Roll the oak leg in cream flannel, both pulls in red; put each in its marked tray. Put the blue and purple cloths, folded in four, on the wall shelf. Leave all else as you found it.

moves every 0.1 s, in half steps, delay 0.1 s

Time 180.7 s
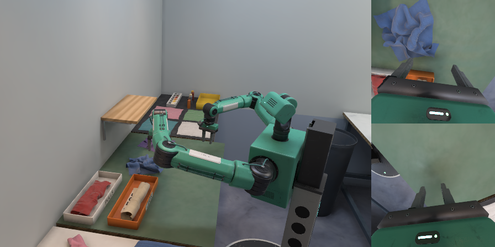C524 R544717673499600500415500552040e624659721 L472709623500600500598500480100e485660531

L500498500500502500500 B500496504
L501498502 B500495505
L501498502501502502500 B500494506
L501498502501504502500 B500493506
L499498503500504500500 B500492508
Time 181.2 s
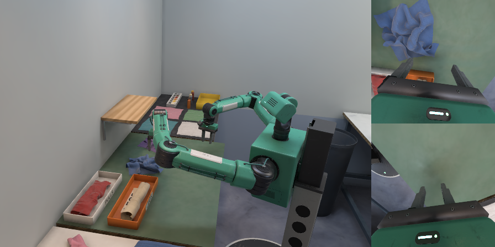C524 R544717673499600500414500551040e622659723 L472709623500600500598500480100e487660531

B500491509
L499500503500504500500 B501490510
B501489511
L500498504500504500500 B500488512
L500498504500506500500 B500487512
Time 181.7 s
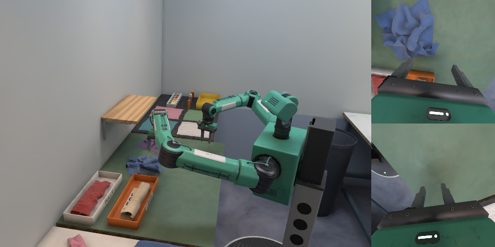C524 R542717675500600500412500547040e619659728 L472709623500600500598500480100e492660532

L500496504500506500500 B500487513
L498498505500506500500 B501486514
L498500505500506500500 B501485514
L498498505500506500500 B501484515
L498498505501506502500 B500484515
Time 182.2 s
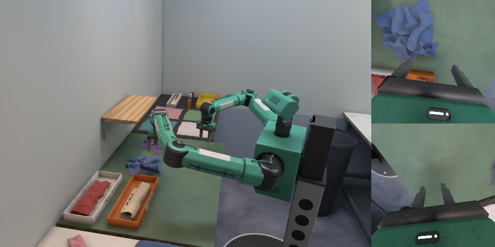C524 R540717677500600500409500542040e614659734 L472709623500600500598500480100e497661534

L500496504501506502500 B500484515
L500498504500506500500 B500484516
L498498505500506500500 B501484517
L498500505500506500500 B501483516
L498498505500506500500 B501483516
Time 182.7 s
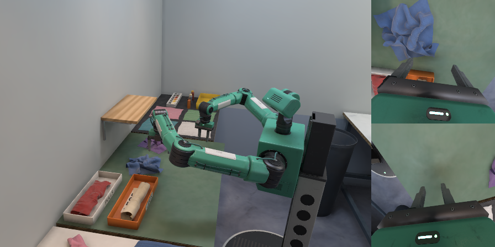C524 R538717679499600500407499537040e608659741 L472709623500600500598500480100e504661536

L498498505500506500500 B500483516
L498496505501506502500 B500484516
L500498504501506502500 B500484516
L499498503500506500500 B501485515
L497498504500506500500 B501485515
